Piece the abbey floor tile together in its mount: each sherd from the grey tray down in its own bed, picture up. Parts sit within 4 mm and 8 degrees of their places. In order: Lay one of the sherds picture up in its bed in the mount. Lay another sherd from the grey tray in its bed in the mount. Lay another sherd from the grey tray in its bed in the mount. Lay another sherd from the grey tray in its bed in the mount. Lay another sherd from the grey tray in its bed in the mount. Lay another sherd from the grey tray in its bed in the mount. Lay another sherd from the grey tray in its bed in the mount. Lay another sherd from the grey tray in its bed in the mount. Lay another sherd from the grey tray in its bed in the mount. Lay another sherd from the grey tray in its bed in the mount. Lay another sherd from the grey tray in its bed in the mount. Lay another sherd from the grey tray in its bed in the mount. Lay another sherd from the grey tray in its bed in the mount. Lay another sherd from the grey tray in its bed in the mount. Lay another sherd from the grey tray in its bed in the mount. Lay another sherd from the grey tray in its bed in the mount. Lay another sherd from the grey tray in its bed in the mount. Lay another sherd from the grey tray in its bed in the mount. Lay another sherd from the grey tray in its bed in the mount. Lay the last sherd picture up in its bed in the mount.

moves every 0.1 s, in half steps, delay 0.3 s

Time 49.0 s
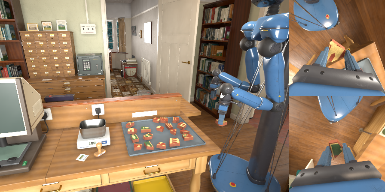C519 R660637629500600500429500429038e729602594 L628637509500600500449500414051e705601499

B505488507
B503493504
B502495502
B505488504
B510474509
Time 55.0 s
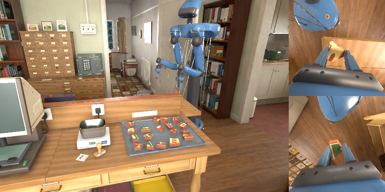C519 R542637815500600500490500401038e615602833 L593637701500600500514500401051e657601743

B543446540
B543446540
B541448538
B539450536
B537453534
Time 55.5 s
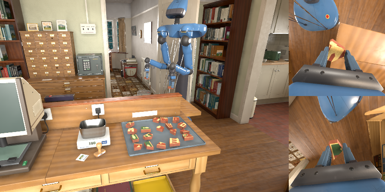C519 R508637818500600500503500400038e583602844 L574637712500600500528500404051e635601760

B534456532
B530461529
B525466525
B521472520
B516478516
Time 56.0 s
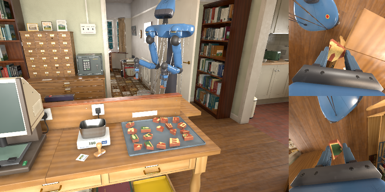C519 R474637816500600500517500401038e544602852 L554637720500600500540500408051e607601776

B512485511
B506491506
B503496503
B504497504
B509493508
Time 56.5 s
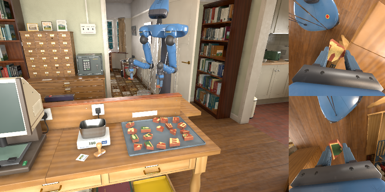C519 R458637813500600500523500403038e524602854 L544637723500600500546499411051e592601783

B515487513
B520483518
B525479522
B530476526
B533473529
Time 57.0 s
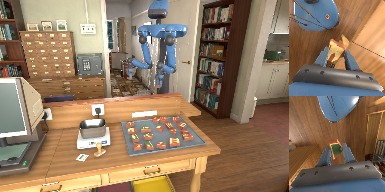C519 R452637809500600500527500404038e514602853 L541637722500600500550500413051e585601785

B536471532
B539469535
B542467537
B544465539
B545464540
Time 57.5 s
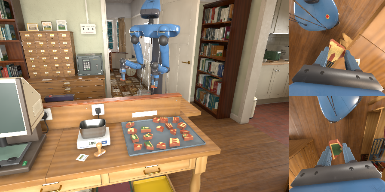C519 R431637797500600500536500407038e492602847 L529637719500600500558500419051e569601786

B546464541
B546464541
B545465540
B544466539
B542467537
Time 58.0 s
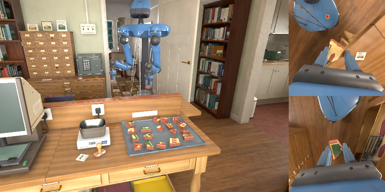C519 R404637775500600500550500413038e457602834 L512637713500600500570500428051e542601785

B539469535
B536471532
B533474529
B529477526
B524480522
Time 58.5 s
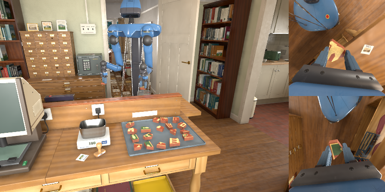C519 R381637750500600500562500421038e425602816 L497637705500600500579500439051e516601780

B519484517
B514488513
B509492509
hold
hold
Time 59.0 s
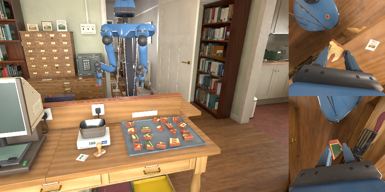C519 R370637734500600500568500427038e406602803 L489637698500600500584500446051e501601775

hold
hold
hold
hold
hold
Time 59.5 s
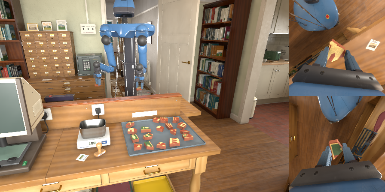C519 R369637733500600500569500428038e403602801 L489637698500600500585500447051e498601774

hold
hold
R502498492498500501500
R505498476495498503500
R514500444494488501500
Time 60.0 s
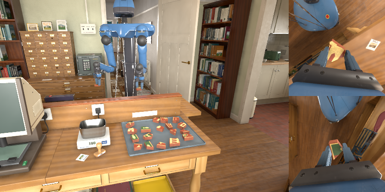C519 R369637732500600500569500428038e403602801 L488637698500600500585500447051e498601774

R525500413494478501500
R531500391497466502500
R537498381497456502500
R538498376497452499500
R536498377500452500500
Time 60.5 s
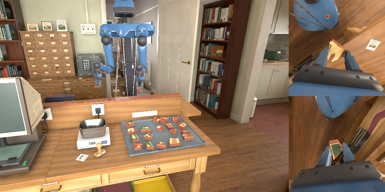C519 R373637718498600496577499437038e397604795 L488637698500600500585500447051e498601774

R536498379500450500500
R536498379501450502500
R536498379504452500500
R536498379507452501500
R535500382504454500500
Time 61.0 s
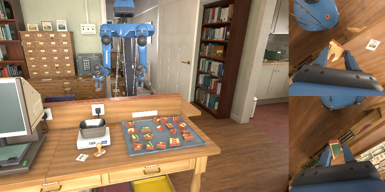C519 R384637681499600496598500482038e390604759 L489637698500600500585500447051e498601774

R533502387502458499500
R527508400500470500500
R521514419500484500500
R514518451
R505516476
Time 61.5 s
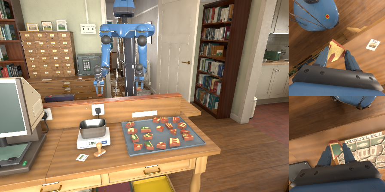C519 R392638652500600501598500519038e391595733 L489637698500600500585500447051e498601774

R501510493497500499500
R499504498
hold
hold
hold
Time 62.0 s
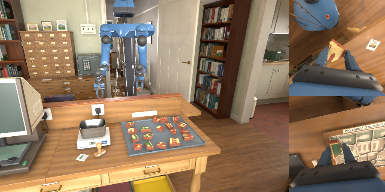C519 R395642642500600500597500523038e393588722 L489637698500600500585500447051e498601774

hold
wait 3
R500504500
R497512499
R497526499
R500536500
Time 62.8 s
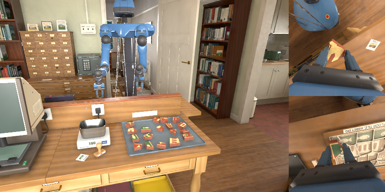C519 R395642642500600500597500523038e392588722 L489637698500600500585500447051e498601774

R501532502
R500522500
R500516500
R500514500
R500510500
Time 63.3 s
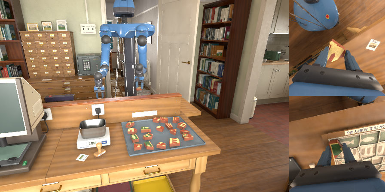C519 R395649642500600500597500523038e392588722 L489637698500600500585500447051e498601774

R500506500
hold
hold
R500506500500500500510
R501506502500500500508
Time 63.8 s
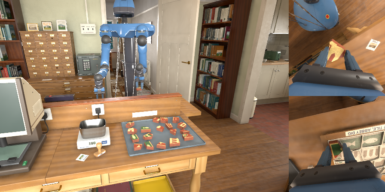C519 R395652642500600500597500523038e392588722 L489637698500600500585500447051e498601774

hold
hold
hold
hold
R500496500 L500498500
R500490500 L493498495498500501500
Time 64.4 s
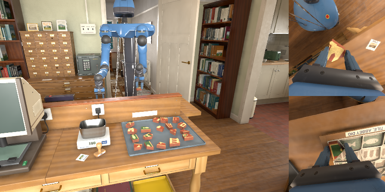C519 R395653642500600500597500523048e392588722 L489637698500600500585500447051e498601774

R498478501 L481500483496504500500
R497458511500498500500 L457500460494518501500
R493442524 L434500439496536500500
R481450561500494500500 L420502426497556499500
R471468596500490500500 L412502421498574501500
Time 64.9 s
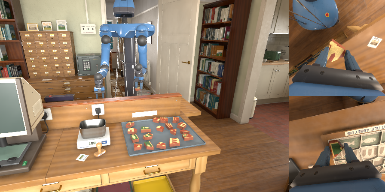C519 R394647643500600500597500524046e392589723 L484637694500600497581498442051e500602770

R464484616500486500500 L409500420498580501500
R464494621500484500500 L408498421497582499500
R464498621498484501500 L409500420499582498500
R464498621497484502500 L411500419501582497500
R463500619497486502500 L412500421503582496500
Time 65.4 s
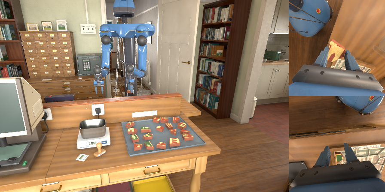C519 R387639668500600499594500533046e390601746 L460638672498600496528497404051e493606743

R464500621498484501500 L412500421504582495500
R464498621501484502500 L412500421503580498500
R464498621501484502500 L411502419500580500500
R464500621503484501500 L414504420498576501500
R466500620505486502500 L418506422500568500500
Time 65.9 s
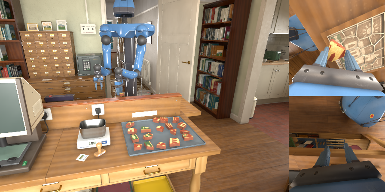C519 R378638701499600495588503547046e391606778 L435638651500600500453500412051e476599716

R471498603505490502500 L427512431500546500500
R478498583 L440518442499524503500
R486500553504498500500 L466520464
R492500527 L488518486498502501500
R497500511504500500500 L498512497
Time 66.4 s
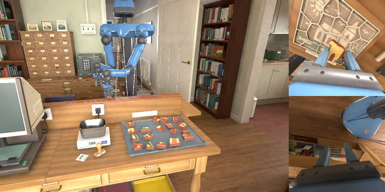C519 R370638727500600497583502556046e400603798 L415641633501600501416501446051e462586699

L501506497
L502502499
hold
hold
hold
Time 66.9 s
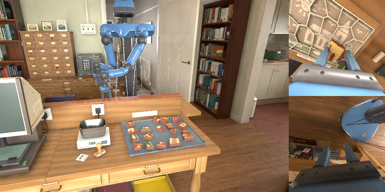C519 R369638733500600500583500556046e404601801 L412644629500600500415500448051e458580695

hold
hold
R500500500
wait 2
L500506500
L501512502500498500500
L501518502
L500520500
L500520500
L500516500
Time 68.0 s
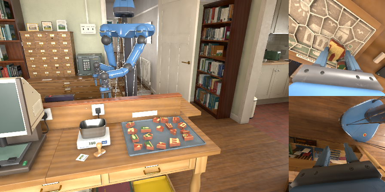C519 R369638733500600500583500556046e404601801 L412646630500600500415500447051e458580695

L500512500
L500506500
L500502500
hold
hold
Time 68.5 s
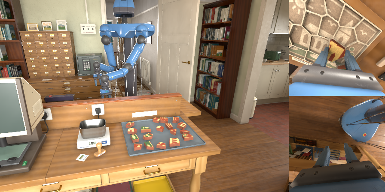C519 R369638733500600500583500556046e404601801 L412651630500600500415500447051e458580694

L500502500500500500510
L500502500500500500508
hold
hold
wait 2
L500494500
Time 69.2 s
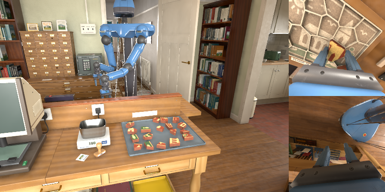C519 R369638733500600500583500556046e404601801 L412652630500600500415500447061e458580694

L501484502
L506466506
L514446513500496500500
L535446531500480500500
L564462556500456500500
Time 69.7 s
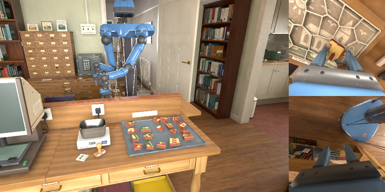C519 R369638733500600500583500556046e404601801 L412649630500600500415500447059e458580694

L582480573502436499500
L588492579502424499500
L588498579500418500500
L587500577500416500500
L586500576499414503500
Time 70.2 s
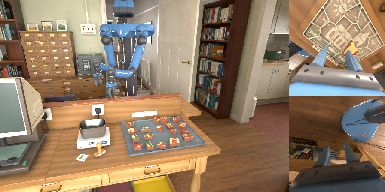C519 R369638733500600500583500556046e404601801 L427639643500600500440500420059e468593707

L586500576497414504500
L587500577497416504500
L589500576499416503500
L587500577501416502500
L587500577501416502500
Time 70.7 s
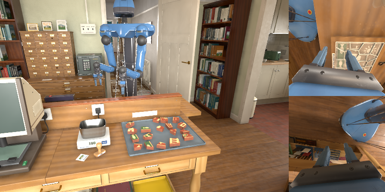C519 R369638733500600500583500556046e404601801 L453638666498600496523497403059e489605735

L587500577503418501500
L587500577504420500500
L583500575504432500500
L574498566504454500500
L556498551503476498500
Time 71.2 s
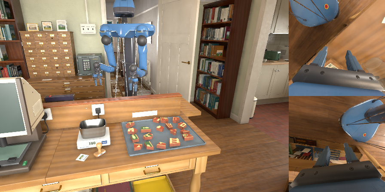C519 R369638733500600500583500556046e404601801 L474638684499600496581499441059e498605756

L533500530505492497500
L514502513
hold
hold
hold
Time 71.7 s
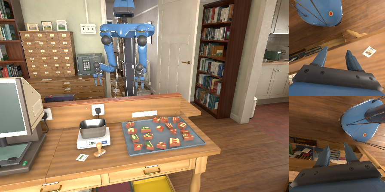C519 R369638733500600500583500556046e404601801 L489638698500600499595500468059e498601775

hold
B499501500
B497504499
B493510497
B488516496
B483521495
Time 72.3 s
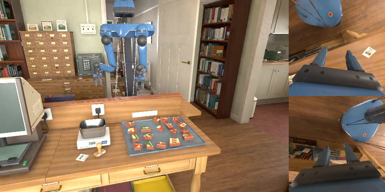C519 R369638733500600500583500556046e405601802 L489638698500600500595500468059e498601775

B480525494
B478529492
B475533491
B473535491
B472537490
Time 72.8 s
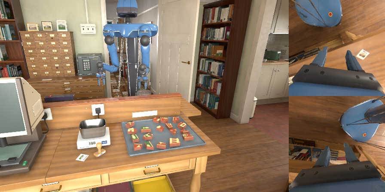C519 R379638738500600500584500555046e415601806 L499638702500600500594500466059e509601778

B471539490
B470540490
B470539490
B471538490
B473536490
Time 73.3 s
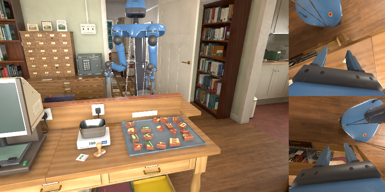C519 R400638750500600500586500552046e439601816 L519638709500600500593500463059e532601785

B475533491
B477530492
B479526493
B483522494
B487517496
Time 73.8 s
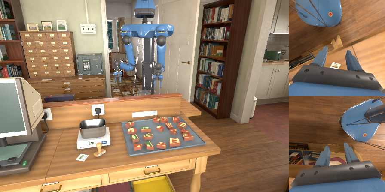C519 R424638761500600500588500548046e465601825 L541638715500600499591500459059e556601790

B491512497
B495506498
L497500499 B498503499
B499504499
B497508496
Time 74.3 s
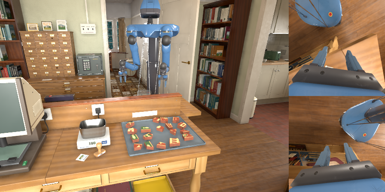C519 R437638766500600500589500546046e479601830 L553638718500600499590500457059e570601794

B495513494
B494517492
B492522490
B491526488
B490529486
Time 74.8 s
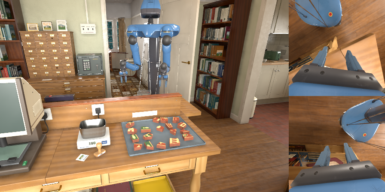C519 R439638767500600500589499546046e483601831 L555638718501600500590499456059e573601793

B489532485
B488536483
B487539482
B486541481
B485544480
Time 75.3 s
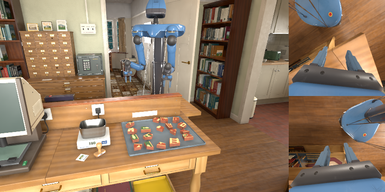C519 R453638770500600500591500541046e500601831 L566638715500600500588499452059e588601789

B484546478
B484547477
B484548477
B483549477
B483550477
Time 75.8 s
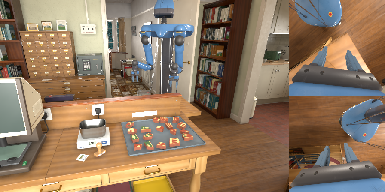C519 R476638773500600500594500534046e526601831 L584638710500600499584500446059e611601782

B483550477
B484549477
B484548477
B484547478
B484545479
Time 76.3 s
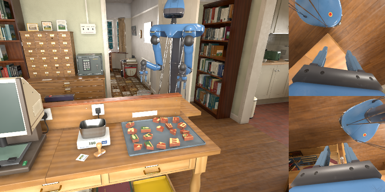C519 R504638775500600500597500525046e563601827 L606638701500600499578500438059e642601769

B485542480
B486540481
B487538482
B489535483
B490531485
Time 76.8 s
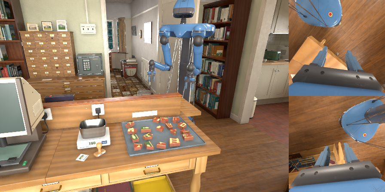C519 R526638774500600500598500518046e586601822 L622638693500600500573500432059e661601760

B490527487
B491524489
B493520491
B495515493
B496511495
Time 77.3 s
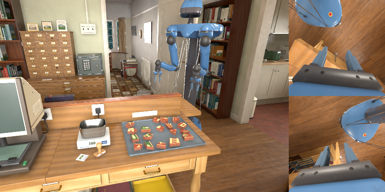C519 R544638772500600500599500511046e606601817 L635638685500600500569500428059e677601750

B498507497
hold
B501504498
B502510496
B504518493
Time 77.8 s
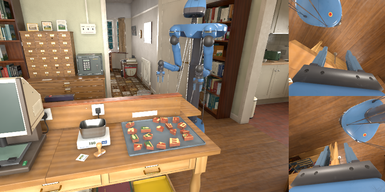C519 R551638771500600500600500509046e615601814 L640638682500600500567500426059e684601745

B505524491
B507531488
B509537486
B510543484
B511547481
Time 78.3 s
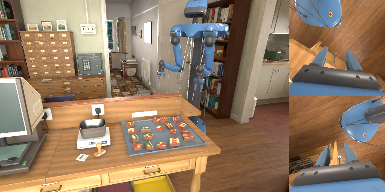C519 R554638767500600500600500507046e619601808 L641638677500600499566499425059e687601739

B513552479
B514556478
B515560477
B516562476
B516565475
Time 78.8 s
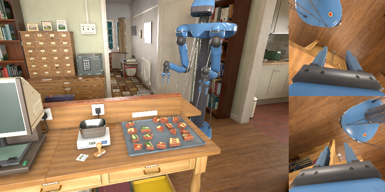C519 R567638752500600500600500500046e634601788 L648638656500600499561499420059e697601714

B516566474
B517567473
B517567473
B517566474
B516565474
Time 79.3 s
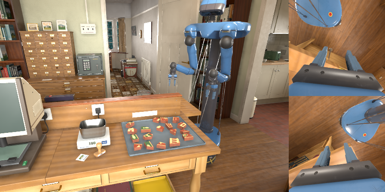C519 R583638727500600500600500491046e653601758 L654638624500600499553500415059e709601678

B516564475
B515561476
B514558477
B513554479
B512550481
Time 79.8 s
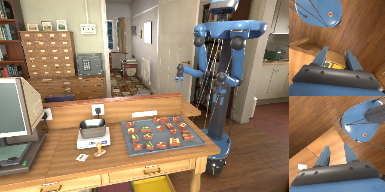C519 R597638701500600500598500481046e670601724 L657638591500600500544500410059e718601639

B511545482
B510539484
B508533487
B506527490
B505521492
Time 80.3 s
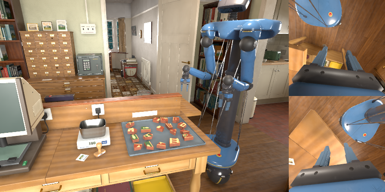C519 R606638679500600500596500473046e681601696 L658638564500600500537500407059e721601608

B504515494
B502508497
B501504498
B503508497
B508517495
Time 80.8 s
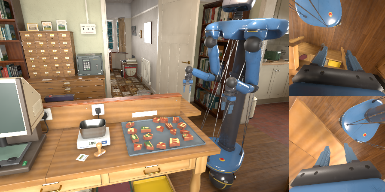C519 R610638668500600500595500470046e685601683 L657638551500600500533500406059e722601593

B513527492
B518536490
B521544487
B524549485
B526553484
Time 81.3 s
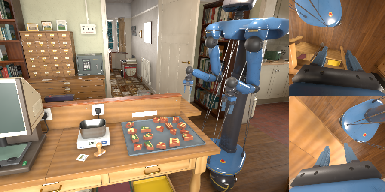C519 R610638663500600499595500468046e685601675 L655637546500600499532499405059e721601584

B528556483
B529558482
B530559482
B530559482
B528558482
